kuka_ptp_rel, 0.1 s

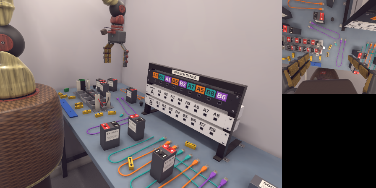R joints 9 0 22 108 0 50 -9, 495 -71 290, 0 0 -100, 0 -100 0, 132. Torso joints 312. Base. Camera -89 -748 440, 73 60 -33, 65 -75 9

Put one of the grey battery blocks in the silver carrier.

; hold
